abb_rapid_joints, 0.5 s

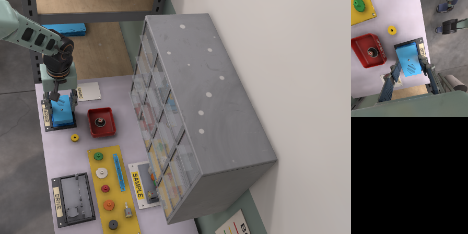R joints -10 46 26 103 -31 38 -46, 466 244 49, 1 0 -100, -99 -16 -1, 56. Torso joints 332. Base. Camera 519 -436 1059, 26 52 -81, 97 -13 22
MoveAbsJ [-9.8,46.0,25.7,102.6,-30.8,37.9,-46.0], vmax, fine, tool0;
g_MoveTo 55.8;
Set_torso [331.7];
Set_base [0.0,0.0,0.0];

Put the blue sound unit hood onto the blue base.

MoveAbsJ [-10.2,46.8,25.2,102.6,-31.2,37.0,-45.6], vmax, fine, tool0;
g_MoveTo 46.5;
Set_base [-0.1,0.0,0.0];
